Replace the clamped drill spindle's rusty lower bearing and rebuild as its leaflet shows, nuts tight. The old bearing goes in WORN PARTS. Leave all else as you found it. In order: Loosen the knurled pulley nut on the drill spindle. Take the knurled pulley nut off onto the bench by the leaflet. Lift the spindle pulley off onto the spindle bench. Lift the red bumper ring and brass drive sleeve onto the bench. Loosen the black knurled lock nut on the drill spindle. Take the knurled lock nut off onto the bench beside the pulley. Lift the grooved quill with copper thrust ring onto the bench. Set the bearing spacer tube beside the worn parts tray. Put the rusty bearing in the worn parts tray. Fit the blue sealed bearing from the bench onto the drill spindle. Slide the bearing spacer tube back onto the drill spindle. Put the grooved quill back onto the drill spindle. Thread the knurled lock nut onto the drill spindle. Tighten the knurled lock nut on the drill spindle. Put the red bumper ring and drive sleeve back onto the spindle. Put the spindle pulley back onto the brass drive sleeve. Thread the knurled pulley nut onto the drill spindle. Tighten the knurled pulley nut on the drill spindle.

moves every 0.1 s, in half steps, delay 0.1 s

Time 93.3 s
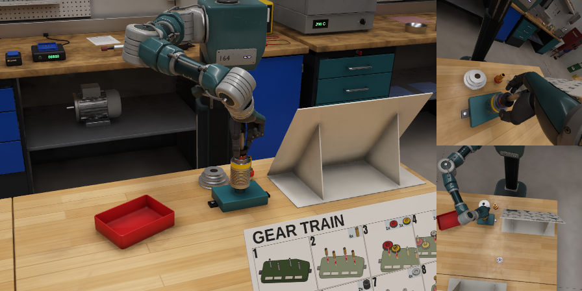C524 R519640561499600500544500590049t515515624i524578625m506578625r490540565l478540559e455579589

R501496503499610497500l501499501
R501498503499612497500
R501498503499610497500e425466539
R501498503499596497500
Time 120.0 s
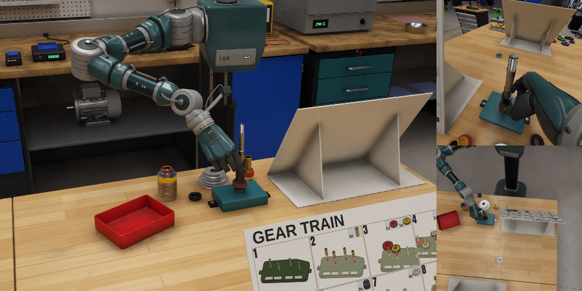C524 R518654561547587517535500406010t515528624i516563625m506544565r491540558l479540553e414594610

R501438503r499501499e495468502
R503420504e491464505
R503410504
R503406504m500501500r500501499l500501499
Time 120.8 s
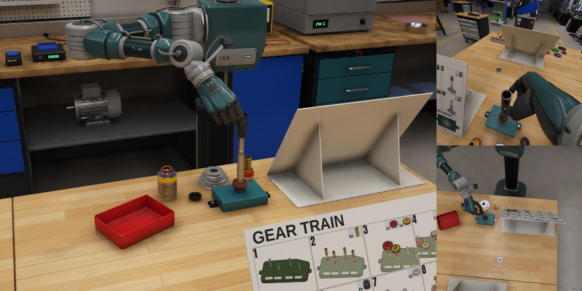C524 R518620560547587517535500406010t515529624i516563625m506545563r490542556l478542551e412582611

R463434507500514500500
R434462508500524500500
R413490509500532500500
R405518507500534500500
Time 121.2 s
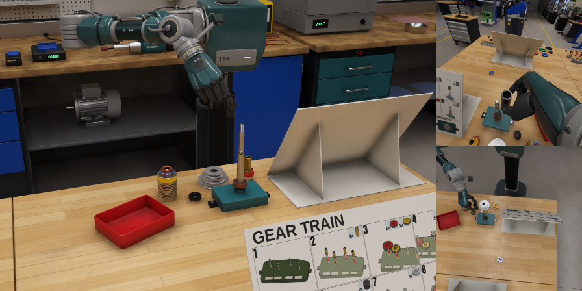C524 R508609561549587510522499402010t515529624i516563625m506545563r490542556l478542551e407577616

R405542507500530500500
R412560506500524500500
R420570505502518501500
R424576505502516501500
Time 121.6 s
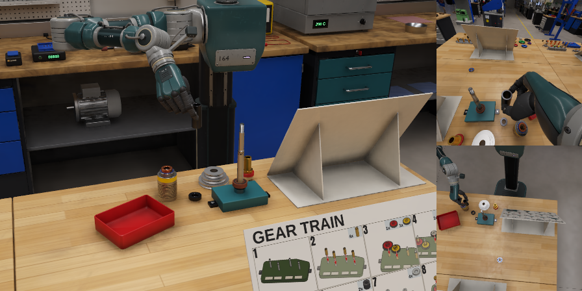C524 R487619562550586500500500400010t515529624i516563625m506545563r490542556l478542551e396582632

R424578505499514502500
R426580506499514502500
R426580506500514500500
R424578505500514500500
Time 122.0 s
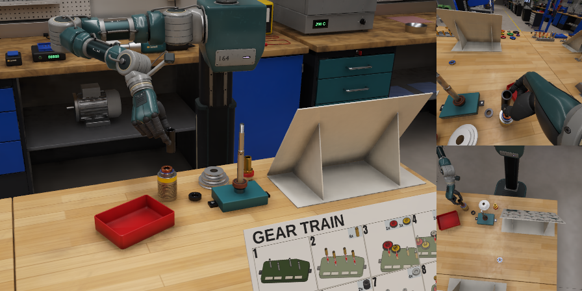C524 R470637562550587495489500401010t515529624i516563625m506545563r490542556l478542551e390585645

R424578505499514502500
R433578505499514502500
R446576505500512500500
R462566504
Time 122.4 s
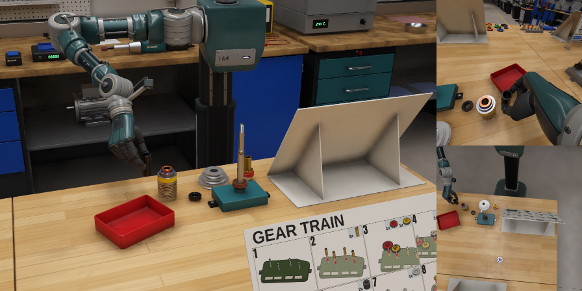C524 R455654563549587490479500402010t515529624i516563625m506545563r490542556l478542551e388586653

R483554503
R496538503500502500500
R501516503
hold
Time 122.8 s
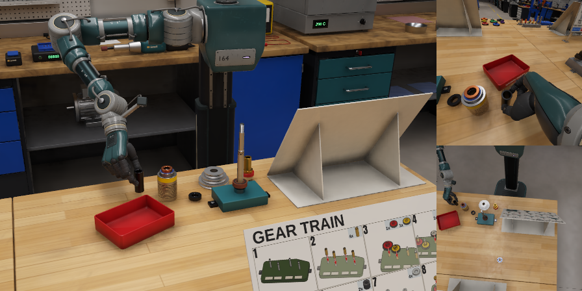C524 R451665563549586489477500403010t515529624i516563625m506545563r490542556l478542551e388586652

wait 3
R502498501
hold
R502498501
hold
hold
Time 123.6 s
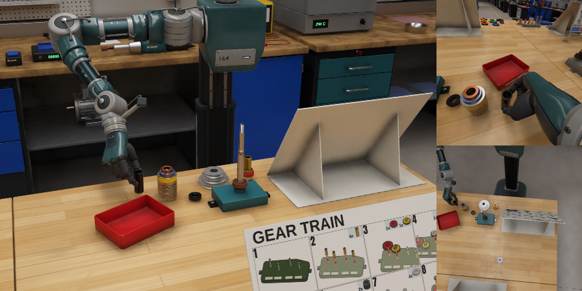C524 R451665563549587489477500403010t515529624i516563625m506545563r490542556l478542551e388586651

hold
R503510504
R503522504
R502524501
R502516501
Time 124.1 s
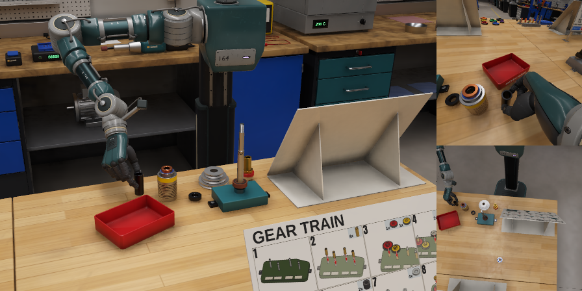C524 R451667563549587489477500403010t515529624i516563625m506545563r490542556l478542551e388587650

R501510503
R501508503
R503506504
hold
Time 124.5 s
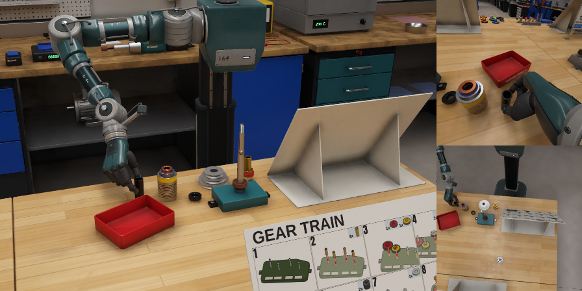C524 R451670563549586489477500403010t515529624i516563625m506545563r490542556l478542551e389588649

R503502504
hold
Rt502511497i501490497r500501500
Rt500504499i500497499
Rt500499500i500501500r500499500
Rt500499500i500501500r500499500
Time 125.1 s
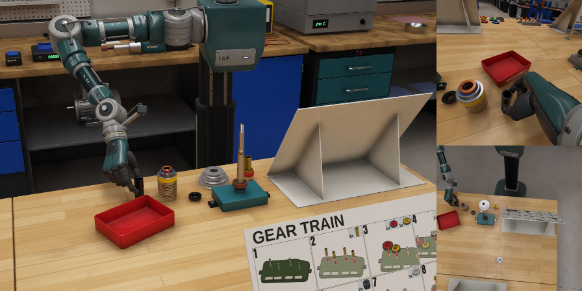C524 R451670563549586488477500403011t516529624i516564625m506545563r490543556l478542551e389588648

Rt500498500i500501500
Rt500498500i500502500
Rt500493500i500506500m500499502r500500501l500499501
Rt500491500i500510500m500499505r500498503l500499503
Ri500508500m500498507r500499506l501498506
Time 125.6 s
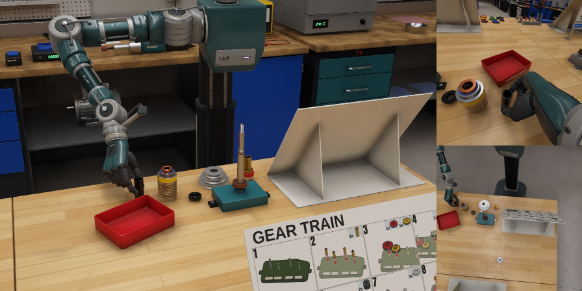C524 R451671563549587489477500403016t515525624i516568625m506545563r490542556l478541551e389588648

Rm500499507r500499504
Rm500500506r500500503l500499502
Rr500500502l500500502
R501496503
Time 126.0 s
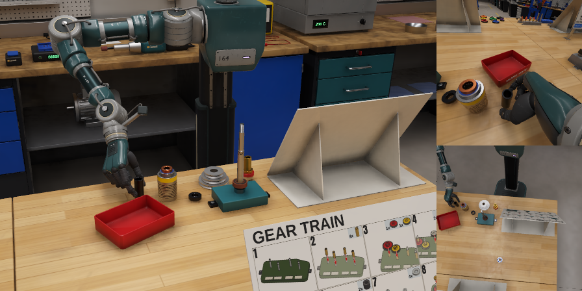C524 R451671563549587489477500403027t515518624i516575625m506543572r490540561l479539556e389588648

R501478503m500500501r500500502
R501454503r500500502l500500502
R501426503r500500502
R508412502499498502500t499497500i499504500r500500502
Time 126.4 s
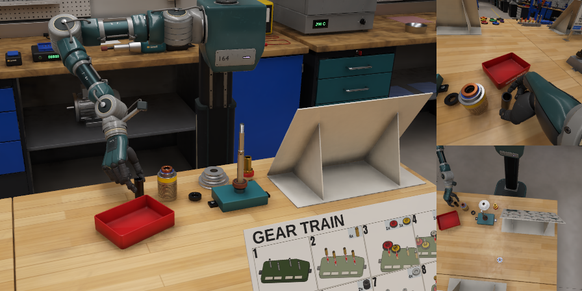C524 R451666563549587489477500403027t515518624i516576625m506544574r490540564l478539558e388587651

R541430498499488502500t499494500i499507500
R577458488500476500500t500494500
R597480483500468500500
R604494482500466500500
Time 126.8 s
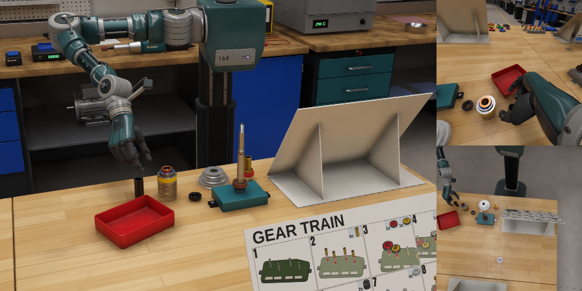C524 R459651562549587493486500401035t515513624i515581625m506544574r490540566l478539559e388586651

R608498484500464500500
R607496485500464500500
R607496485500466500500
R604502486500468500500e554482413
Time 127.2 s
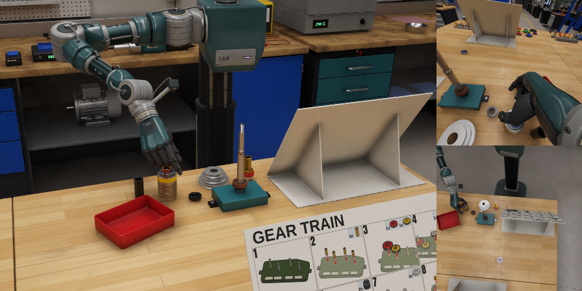C524 R482650558549587506513500401037t515511624i515582625m506544574r490540566l478539559e395590633

R597514494500472500500e554478422
R587526500498480499500e550502438
R572548513500490500500e539524457
R558552517498496499500e534530467
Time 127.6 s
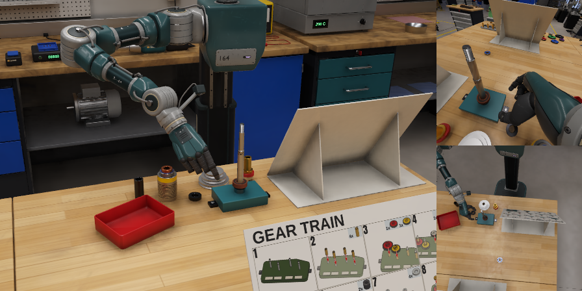C524 R503654556547587517533500406037t515511624i515582625m506544574r490540566l478539559e407588616

R552544521e530532475
R549528522e528528478
R540514517
R530506512
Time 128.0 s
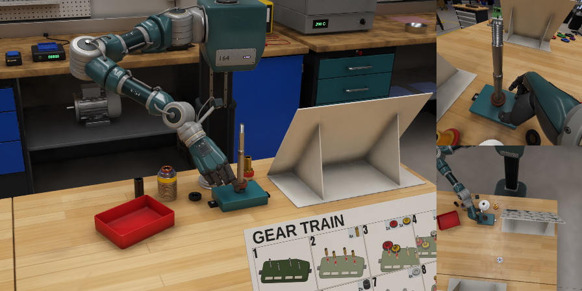C524 R514663559547587517535500406037t515511624i515582625m506544574r490540566l478539559e414595610

R517500506
hold
hold
Rt500504500i500497500
Rt500510500i500491500
